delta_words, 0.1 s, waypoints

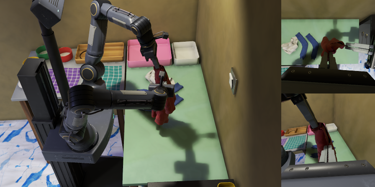R 53 977 1104, 16 41 90, 99 -3 -16, 2. L 24 926 1186, 29 96 -2, -8 1 -100, 4. Base. Camera 1368, -4 68 73, 100 6 0

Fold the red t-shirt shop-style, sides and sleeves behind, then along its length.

R left 7 up 5 near 4 tipaway 0 close 2 L left 5 up 1 away 1 tipaway 1 cw 5 close 4 B500500500
